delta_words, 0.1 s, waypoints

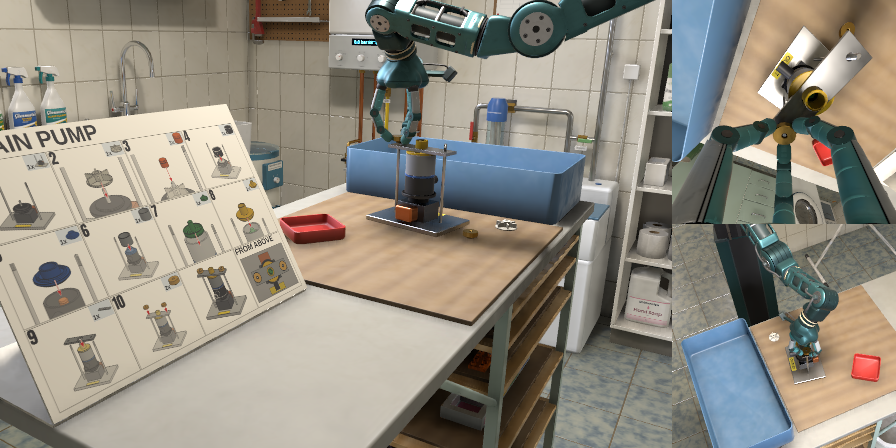R 131 193 1268, 0 100 0, -56 0 -83, 24, tips 0 -19 153, 18 10 154, -19 11 153. Base. Camera 371, 1 29 96, 100 -2 0

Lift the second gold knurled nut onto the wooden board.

R down 1 near 1 ccw 14 close 16t500506497i490494495m508495497 B500500500
